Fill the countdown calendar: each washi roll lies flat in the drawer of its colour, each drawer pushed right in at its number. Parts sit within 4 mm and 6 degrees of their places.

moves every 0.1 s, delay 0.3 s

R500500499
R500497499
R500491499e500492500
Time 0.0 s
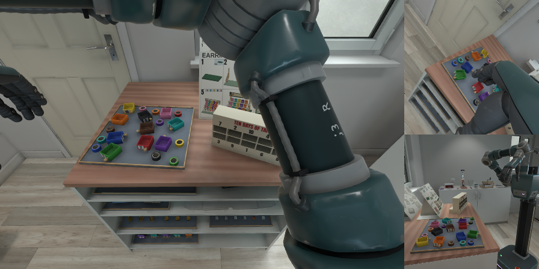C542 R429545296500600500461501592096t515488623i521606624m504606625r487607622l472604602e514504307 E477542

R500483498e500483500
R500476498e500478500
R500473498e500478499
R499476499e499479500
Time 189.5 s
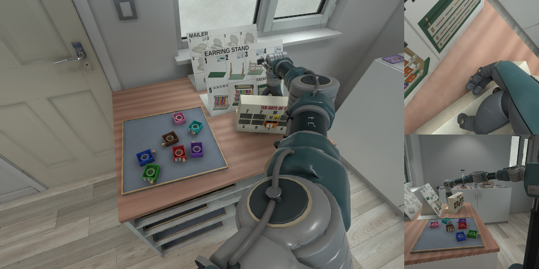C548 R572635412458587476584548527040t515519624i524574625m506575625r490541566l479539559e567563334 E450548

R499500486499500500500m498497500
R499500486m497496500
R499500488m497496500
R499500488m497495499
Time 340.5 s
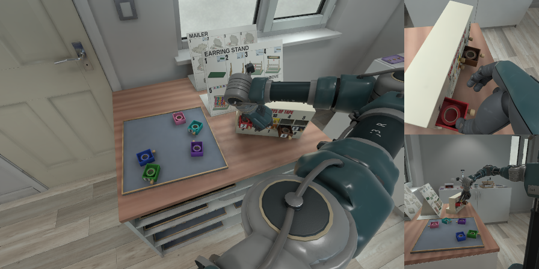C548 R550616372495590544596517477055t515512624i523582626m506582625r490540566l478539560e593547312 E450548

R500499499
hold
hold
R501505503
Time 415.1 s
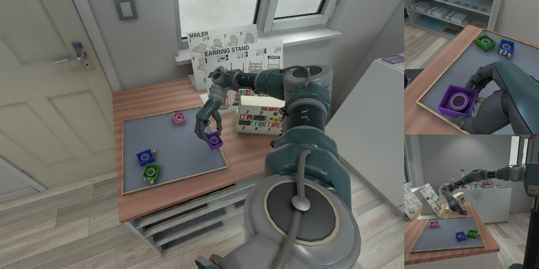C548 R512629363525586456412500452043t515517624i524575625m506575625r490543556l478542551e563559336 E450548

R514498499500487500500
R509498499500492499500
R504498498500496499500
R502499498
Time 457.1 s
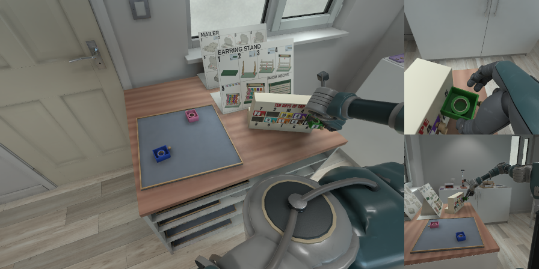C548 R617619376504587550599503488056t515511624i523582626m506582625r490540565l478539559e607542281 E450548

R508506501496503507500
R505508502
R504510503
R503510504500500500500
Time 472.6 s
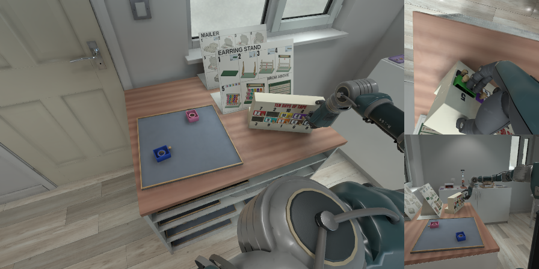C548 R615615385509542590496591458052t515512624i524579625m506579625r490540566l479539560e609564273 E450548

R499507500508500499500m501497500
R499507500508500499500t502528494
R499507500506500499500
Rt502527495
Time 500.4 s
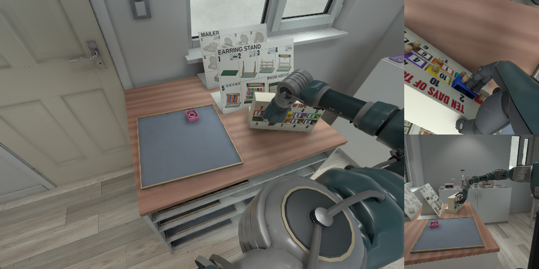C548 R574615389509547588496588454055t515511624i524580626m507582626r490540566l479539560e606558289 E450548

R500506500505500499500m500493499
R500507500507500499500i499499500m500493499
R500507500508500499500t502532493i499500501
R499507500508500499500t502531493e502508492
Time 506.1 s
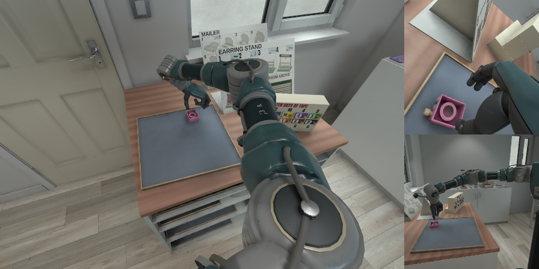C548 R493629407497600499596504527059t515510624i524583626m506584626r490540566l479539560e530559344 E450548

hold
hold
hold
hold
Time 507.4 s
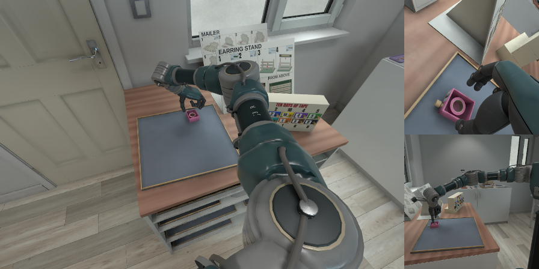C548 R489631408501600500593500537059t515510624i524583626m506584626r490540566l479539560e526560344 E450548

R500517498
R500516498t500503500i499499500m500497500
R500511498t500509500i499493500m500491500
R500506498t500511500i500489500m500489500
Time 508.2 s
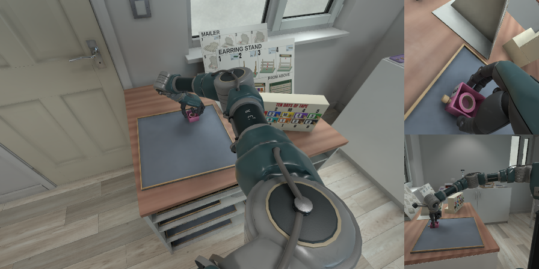C548 R489641408501600500593500537046t515516625i524577626m506577626r490540566l479539560e523565344 E450548

Rt502523496i499489498m500489497l501500497
Rr500500497
Ri499489498m499489497r500500497l501501497
hold
Rt501522495r500500497l500500498
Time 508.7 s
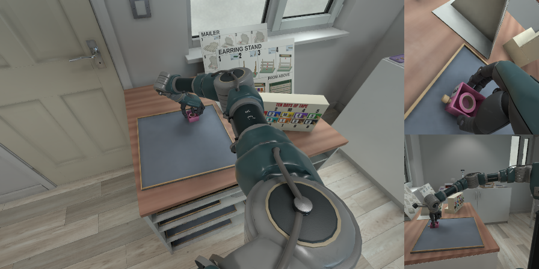C548 R489641408501600500593500537044t515517624i523576625m507576625r490540564l479539557e523565344 E450548

R500494499r500500497l500500498
R500488498
R501479496
R502474492500498500500r500501498l500501498
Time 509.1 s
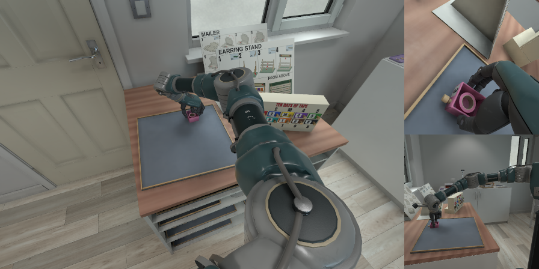C548 R489641408500600500593500537043t515517624i523576625m506576625r490540560l479540555e523565344 E450548

R504479480500492500500
R505489467500486500500
R507496457500483500500r499502499l500501499
R507498453500482500500
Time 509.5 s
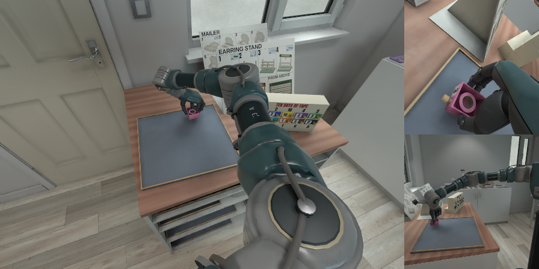C548 R490634407501600500593500538043t515518624i523576625m506576625r491540558l479540553e527561344 E450548

R507499452500481500500
R507500452499480500500
R507500452499480500500
R507500452499481500500
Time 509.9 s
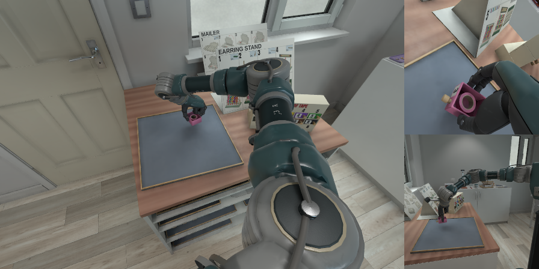C548 R492631391501600500582499558043t515518624i523576625m506576625r490542556l478541551e544558343 E450548

R507500453500482500500
R506502456500483500500
R505509468499487500500
R503517481499492500500
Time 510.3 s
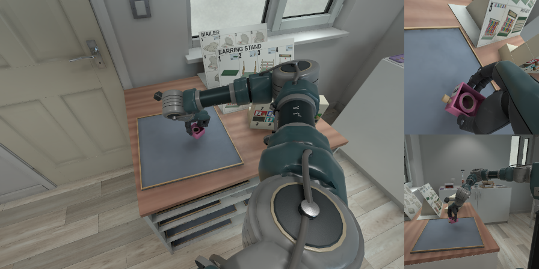C548 R495631372500600500562500578043t515518624i523576625m506576625r490542556l478541551e558557339 E450548

R501520492e499501501
R500518497500499500500t500516497i500492499m500491498r500501500e495502502
R500512499t500506500i500497500m500497500e496500502
R501507499t500499500i500501500m500501500r500499500e497500501
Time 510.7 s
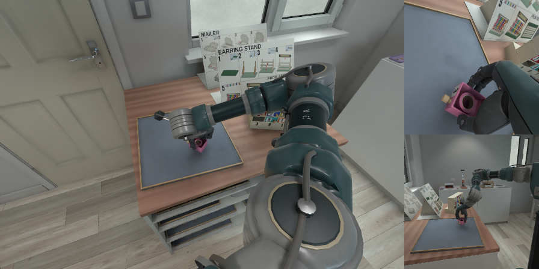C548 R497635359500600500546500589043t515518624i523576625m506576625r490542556l478541551e563558336 E450548

R500501499t500499500i500501500m500501500r500499500
Rt500499500i500502500m500502500
Rt500498500i500502500m500502500
Rt500495500i500506500m500505500r500500501l500499501
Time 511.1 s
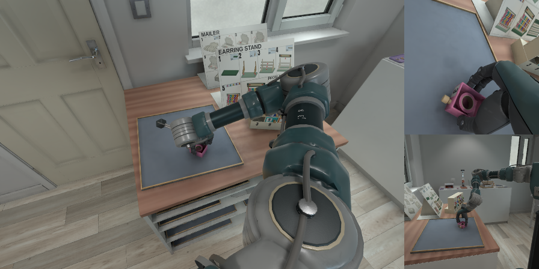C548 R498640358500600500545500589046t515516625i523576625m506576625r490543556l478541551e562558337 E450548

Rt500495500m500505500r500498503l501497503
Rm500504500r500499506l500498505
hold
Rr500500503l500500502
Rr500500502l501501503
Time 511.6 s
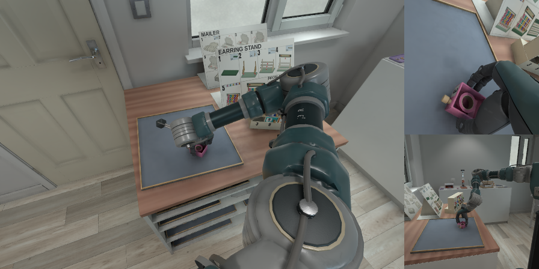C548 R498640358500600500545500589056t515511624i524582625m506582625r490541557l478540552e562558337 E450548

R500495498r500500502
R500490498r500500502l500500502
R500482499r500500502l500500501
R500478499r500500502l500500501
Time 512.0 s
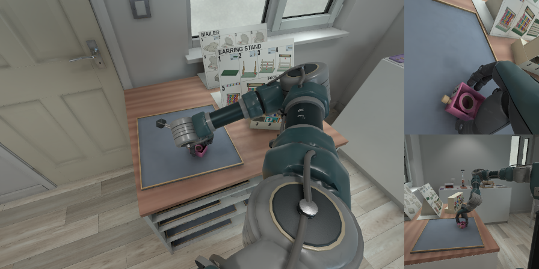C548 R498640358500600500545500589059t515510625i524583625m506584625r490540563l479539557e562558337 E450548

R500480499
R500486498500503500500
R500493499500519500500
R499497499500537500500
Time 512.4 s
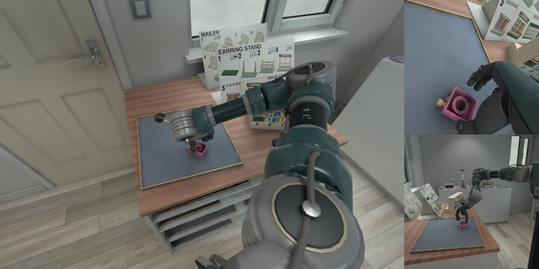C548 R497633358500600500545500589059t515510625i524583625m506584625r490540566l478540559e564556336 E450548

R499500499500546500500
R500500499500548500500
R500499498500549500500
R500499498500548500500
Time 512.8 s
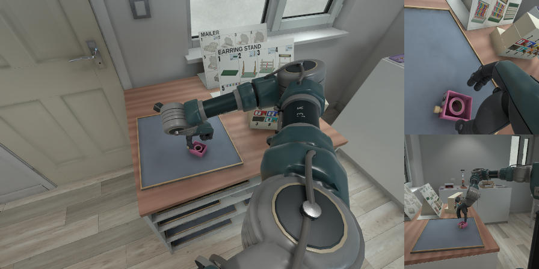C548 R497630358500600500573500568059t515510625i524583625m506584625r490540566l478540559e559556338 E450548

R500499499500548500500
R501499499500548500500e489501503
R500499499500548500500
R500499499500548500500
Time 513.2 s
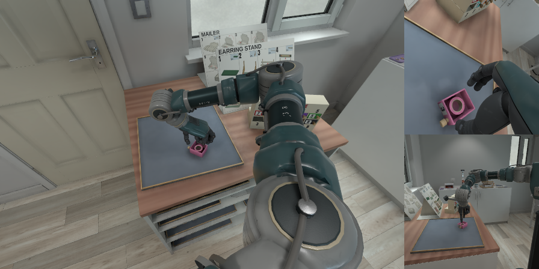C548 R498630358500600500600500505059t515510625i524583625m506584625r490540566l478540559e549559342 E450548

R500500498500548500500
R501499498500547501500
R501499498500547501500
R501499499500548500500
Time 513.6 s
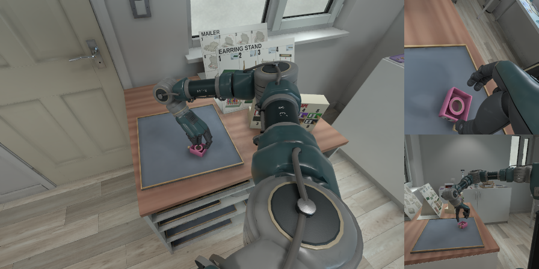C548 R498630358501600500579499439059t515510625i524583625m506584625r490540566l478540559e546559342 E450548

R500499499500548500500
R500499499500548500500
R501499499500548501500
R501499498501544501500
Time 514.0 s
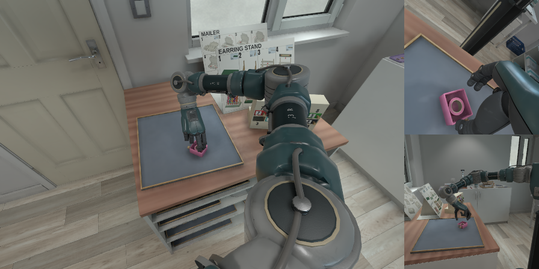C548 R497630358501600500522500402059t515510625i524583625m506584625r490540566l478540559e552560340 E450548

R501499498501528500500
hold
R499500499500501501500
hold
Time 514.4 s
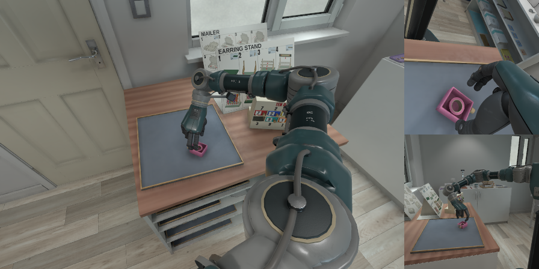C548 R497630358501600500458500409059t515510625i524583625m506584625r490540566l478540559e564558335 E450548

R500500498500500500500
hold
hold
R499499499499500497500
R498500500497500494500
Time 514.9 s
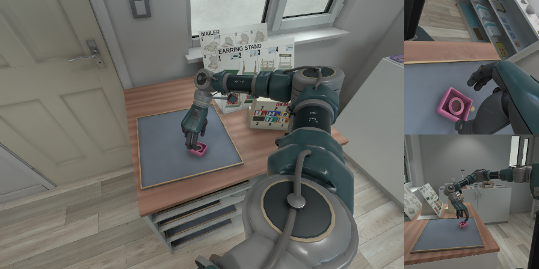C548 R497630358500600500454500411059t515510625i524583625m506584625r490540566l478540559e566558334 E450548

R495501501495500489500e477502511
R494501502493500485500
R493500503492500484500
R493501502491500483500
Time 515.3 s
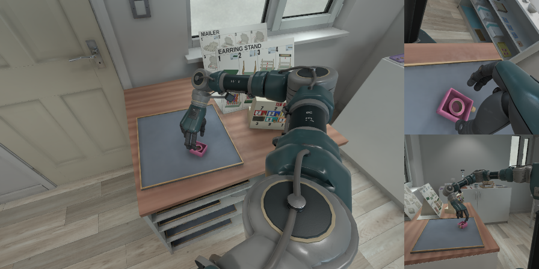C548 R497630358506600497454500411059t515510625i524583625m506584625r490540566l478540559e564559336 E450548

R494501502491500483500
R494501501492500484500
R495501500494500487500
R497500500496500491500
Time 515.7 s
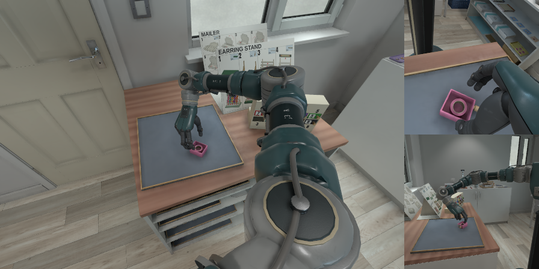C548 R495631359530594485454500411059t515510625i524583625m506584625r490540566l478540559e550561341 E450548

R499500499
hold
R500499498500500500500
hold
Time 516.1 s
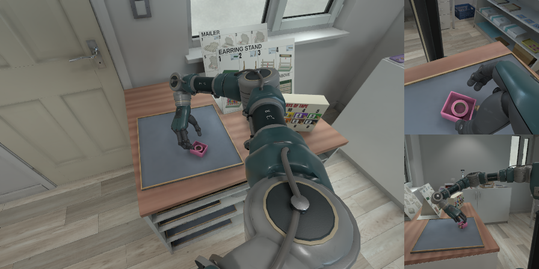C548 R494631360545586477454500411059t515510625i524583625m506584625r490540566l478540559e538564343 E450548

hold
hold
hold
R501502499
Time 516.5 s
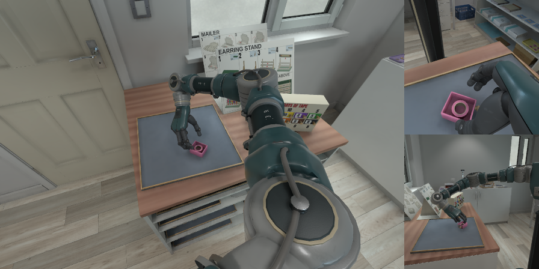C548 R494631360545586477454500411059t515510625i524583625m506584625r490540566l478540559e537564343 E450548

R501505499
R500511499
R500515498
R500517498500499500500
R500516498t500503500i500497500m500497500
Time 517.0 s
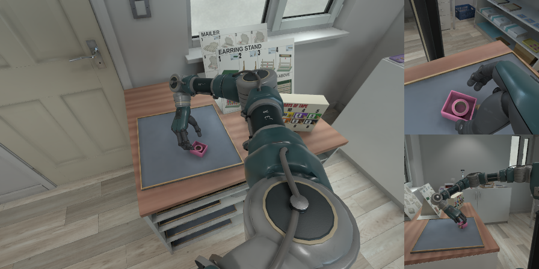C548 R494633360545586477454500411059t515510625i524583625m506584625r490540566l478540559e537565343 E450548

R500512499t500508500i500492500m500491500
R501508499t500501500i500499500m500499500
Rt500507499i500497500m500497499r500500499
R500500498t501515498i500493499m500494498r500500497l501500498
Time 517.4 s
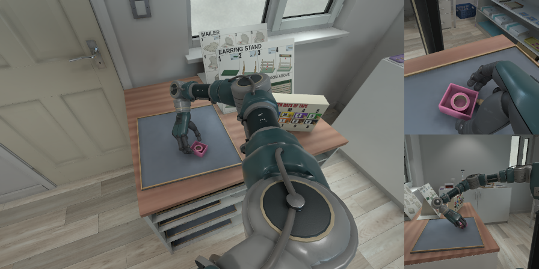C548 R494640360545586477455500411056t515511625i524582625m506582625r490540566l478540559e534568343 E450548

Rt502522496i499488499m500489498
R500499498m500490498r500500497l501500497
Rt501521496i499488498m499489498r500500497
Rr500500497l500500498
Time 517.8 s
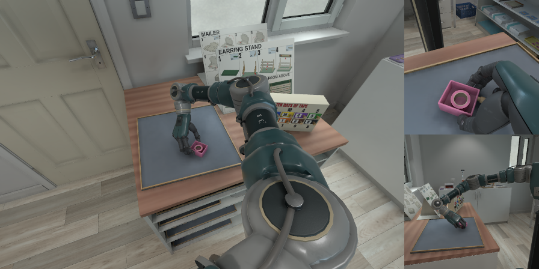C548 R494642360545586477455500411045t515518624i524577625m506577625r490540564l479540558e534569343 E450548

Rr500500497l500500498
Rl500500498
Rt502522495r500501497l500501498
R500495499
R500489499l500501498
R500479498r499501498
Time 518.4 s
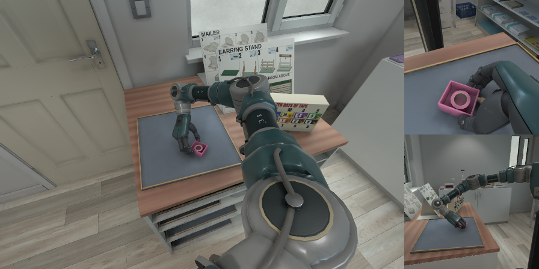C548 R494642360545586477455500411043t515518624i524576625m506576625r490540559l479540554e534569343 E450548

R502473498500499500500
R506475499500495500500
R511482500500491500500r500502499l500501499
R516491501500486500500
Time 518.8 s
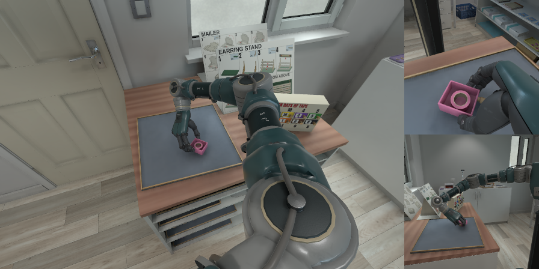C548 R494636360545586477455500411043t515518624i524576625m506576625r490542557l478541552e535567343 E450548

R520497501500482500500
R523500501500481499500
R523500501500481499500e504493500
R523500501500481500500e506494500
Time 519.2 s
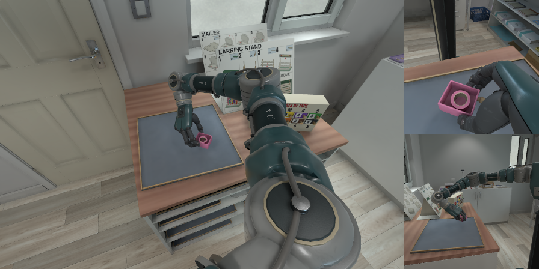C548 R499630361548587485470500405043t515518624i524576625m506576625r490543555l478542551e538563343 E450548

R523499501500481500500
R523499501500481500500
R523499501500481500500
R523500501500481500500
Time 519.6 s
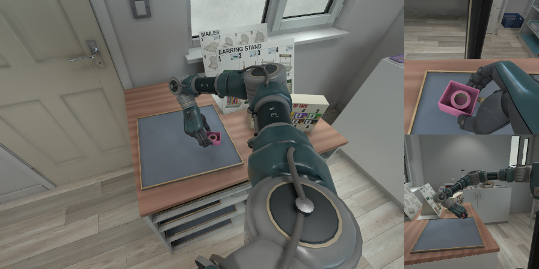C548 R509630363550587498497500400043t515518624i524576625m506576625r490543555l478542551e541561343 E450548

R523500501500481499500
R523500501501481499500
R523500501500481500500
R524500502500481500500
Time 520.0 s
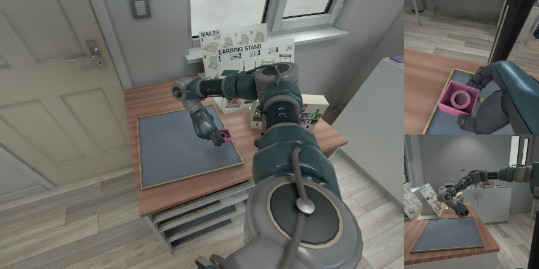C548 R519630364548587512525499403043t515518624i524576625m506576625r490543555l478542551e547560342 E450548

R524499502500481500500
R523499501500481500500
R523500501500482500500
R522500501501482499500
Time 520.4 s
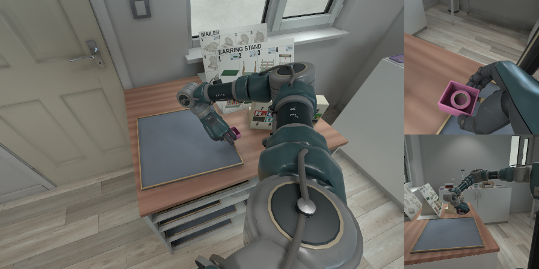C548 R528631366543587525551499414043t515518624i524576625m506576625r490543555l478542551e555559339 E450548

R522500502501482499500
R521499501500483500500
R521499501500484500500
R521500501500484500500
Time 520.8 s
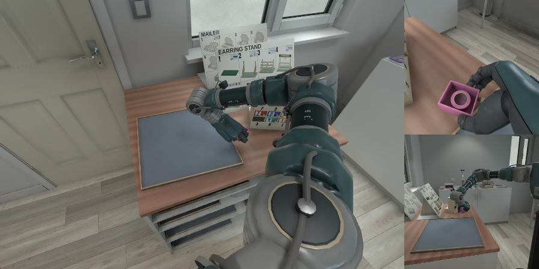C548 R537631368535586536572500431043t515518624i524576625m506576625r490543555l478542551e565557335 E450548

R520500502500484500500
R519500501500485500500
R519500501500485500500
R519499501501486500500
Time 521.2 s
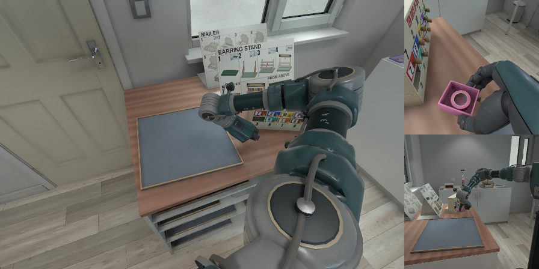C548 R546631370525587543587499450043t515518624i524576625m506576625r490543555l478542551e574556330 E450548

R518499502501486500500
R518500502500486500500e520497481
R517500502500486499500e520498480
R516499503500488500500
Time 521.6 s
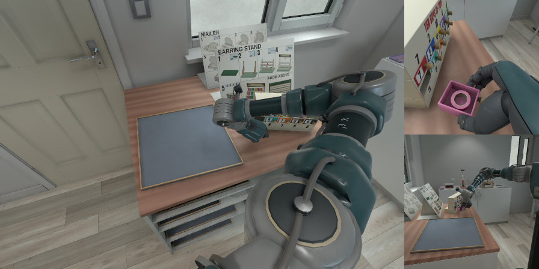C548 R553631371515587548595500470043t515518624i524576625m506576625r490543555l478542551e583554322 E450548

R513499504500490500500
R509499509501493500500
R505500512
R502500511500499500500
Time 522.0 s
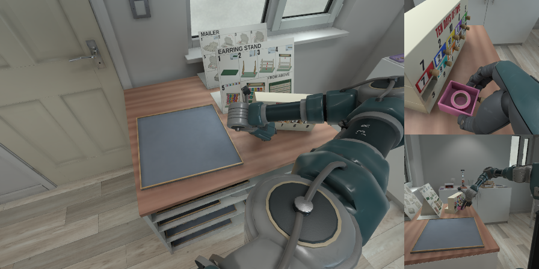C548 R560631373506587549599500488043t515518624i524576625m506576625r490543555l478542551e591552314 E450548

R500499507
R500499503
hold
hold
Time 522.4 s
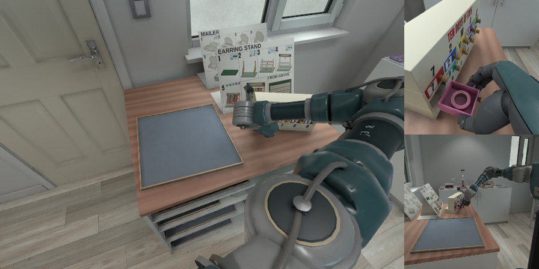C548 R562631377504587550600499493043t515518624i524576625m506576625r490543555l478542551e592551313 E450548

hold
hold
R499500499
R499500500
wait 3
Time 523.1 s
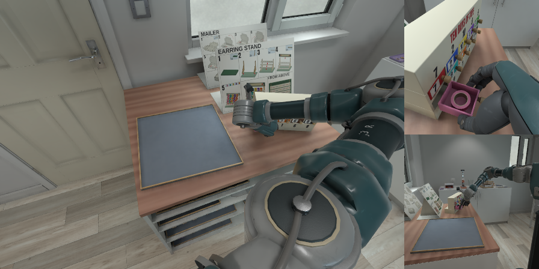C548 R562631378504587550600499493043t515518624i524576625m506576625r490543555l478542551e592552313 E450548

R499499500501500500500
R499498501501499500500
R500499501501499500500
R500499501
R500499502
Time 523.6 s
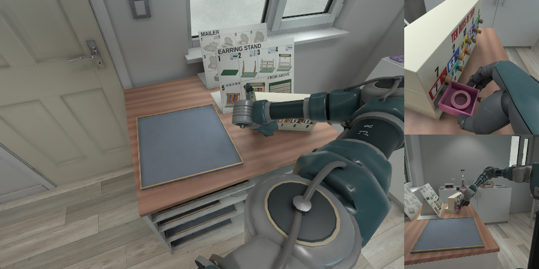C548 R562631379504586550600499493043t515518624i524576625m506576625r490543555l478542551e592552313 E450548

R500499503
R500499504
R500499504
R500499503
